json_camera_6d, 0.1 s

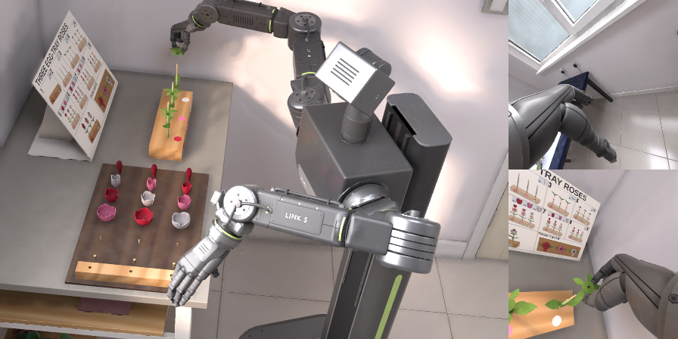R -236 -375 2208, -16 80 59, -78 -46 42, 6, tips 12 26 104, 13 51 105, 6 37 56, -8 35 50, -18 34 45. L -115 218 1345, -10 75 65, 80 -33 50, 81, tips 13 10 103, 18 -89 104, 3 -90 105, -11 -90 102, -24 -88 86. Base. Camera 1402, 10 -75 -65
{"right": {"position": [-0.236, -0.375, 2.208], "rotation": [-0.603, 0.393, -0.695, -0.783, -0.461, 0.418], "gripper": 0.006, "thumb": [0.012, 0.026, 0.104], "index": [0.013, 0.051, 0.105], "middle": [0.006, 0.037, 0.056], "ring": [-0.008, 0.035, 0.050], "little": [-0.018, 0.034, 0.045]}, "left": {"position": [-0.115, 0.218, 1.345], "rotation": [-0.593, -0.567, 0.572, 0.800, -0.330, 0.502], "gripper": 0.081, "thumb": [0.013, 0.010, 0.103], "index": [0.018, -0.089, 0.104], "middle": [0.003, -0.090, 0.105], "ring": [-0.011, -0.090, 0.102], "little": [-0.024, -0.088, 0.086]}, "base": [0.000, 0.000, 0.000]}

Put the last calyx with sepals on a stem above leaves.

{"right": {"position": [-0.237, -0.373, 2.210], "rotation": [-0.602, 0.388, -0.698, -0.784, -0.455, 0.424], "gripper": 0.000, "thumb": [0.013, 0.030, 0.103], "index": [0.013, 0.047, 0.104], "middle": [0.006, 0.037, 0.055], "ring": [-0.008, 0.035, 0.050], "little": [-0.018, 0.034, 0.044]}, "left": {"position": [-0.115, 0.218, 1.346], "rotation": [-0.593, -0.568, 0.571, 0.800, -0.330, 0.502], "gripper": 0.081, "thumb": [0.013, 0.010, 0.103], "index": [0.018, -0.089, 0.104], "middle": [0.003, -0.090, 0.105], "ring": [-0.011, -0.090, 0.102], "little": [-0.024, -0.088, 0.086]}, "base": [0.000, 0.000, 0.000]}
